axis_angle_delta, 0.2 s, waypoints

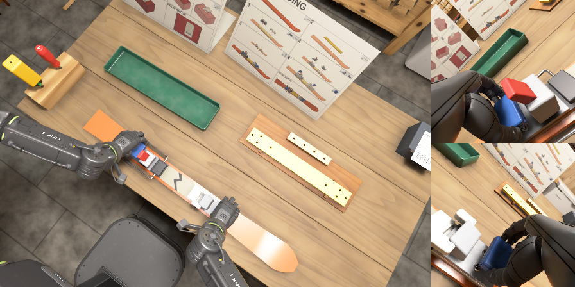R 492 -174 72, 0 0 -100, 100 1 0, 44, tips 13 13 105, 18 69 105, 3 70 105, -10 62 102, -23 64 92. L 489 154 71, 0 0 -100, -100 -2 0, 44, tips 13 -12 105, 18 -68 105, 3 -68 106, -10 -61 102, -23 -62 92. Base. Camera 470 -152 972, 20 12 -97, 59 -81 2

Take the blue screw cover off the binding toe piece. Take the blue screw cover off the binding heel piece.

right position: 2.9 -6.4 -0.5; rotation: -0.50 -0.54 0.68 0.7; gripper: 3.0; thumb: 0.3 3.2 -1.0; index: -0.1 -2.2 -0.4; middle: 0.0 -1.2 -0.2; ring: 0.0 0.0 0.0; little: 0.0 0.0 0.0
left position: 2.8 1.4 -0.5; rotation: 0.97 -0.15 0.17 0.1; gripper: 2.9; thumb: 0.3 -3.4 -1.0; index: -0.1 2.1 -0.4; middle: 0.0 1.2 -0.3; ring: 0.0 0.0 0.0; little: 0.0 0.0 0.0
base: -0.1 0.1 0.0
